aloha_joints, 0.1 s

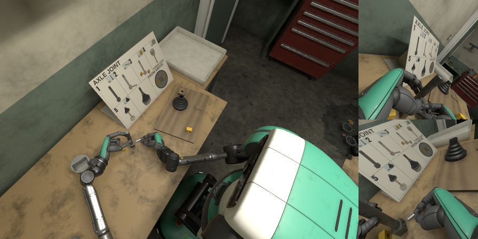R joints 17 10 -49 112 -39 -82 138, 506 -12 21, 75 41 -51, 40 -91 -15, 0, tips 10 43 123, 17 51 124, 7 44 66, -10 41 59, -20 40 52. L joints 42 35 -36 83 116 -54 5, 535 43 100, -37 -88 -29, -92 40 -3, 12, tips 15 -32 124, 24 -59 125, 7 -59 126, -10 -43 56, -22 -42 51. Torso joints 241. Base. Camera 225 170 867, 23 -41 -88, -77 -63 9
[0.727, 0.615, -0.625, 1.450, 2.030, -0.934, 0.080, 0.13, 0.015, -0.032, 0.124, 0.024, -0.059, 0.125, 0.007, -0.059, 0.126, -0.010, -0.043, 0.056, -0.022, -0.042, 0.051, 0.303, 0.168, -0.850, 1.950, -0.682, -1.436, 2.407, 0.00, 0.010, 0.043, 0.123, 0.017, 0.051, 0.124, 0.007, 0.044, 0.066, -0.010, 0.041, 0.059, -0.020, 0.040, 0.052, 0.241, 0.000, 0.000, 0.000]

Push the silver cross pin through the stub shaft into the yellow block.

[0.733, 0.611, -0.625, 1.438, 2.033, -0.940, 0.077, 0.00, 0.018, -0.052, 0.117, 0.022, -0.049, 0.121, 0.006, -0.049, 0.121, -0.011, -0.042, 0.057, -0.022, -0.042, 0.051, 0.293, 0.166, -0.860, 1.906, -0.714, -1.385, 2.486, 0.00, 0.015, 0.043, 0.123, 0.017, 0.052, 0.124, 0.007, 0.044, 0.067, -0.009, 0.041, 0.060, -0.022, 0.040, 0.054, 0.240, 0.000, 0.000, 0.000]
